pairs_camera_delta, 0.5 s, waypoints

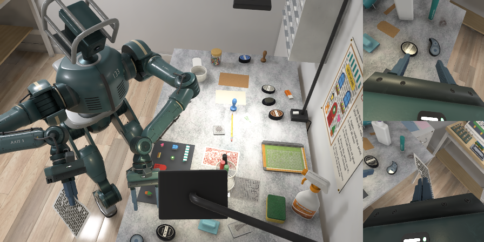R -332 247 955, 26 96 -4, -64 14 -75, 0. L -118 291 1071, 10 99 8, -99 10 -5, 68. Base. Camera 1086, -2 -68 -73

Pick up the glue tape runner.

R: position x=+0 y=+0 z=+0 grip=+1 | L: position x=-39 y=+74 z=-52 rotation rx=-7.5 ry=-1.2 rz=-1.7 | base forward=+0 left=+0 turn_left=+0.0
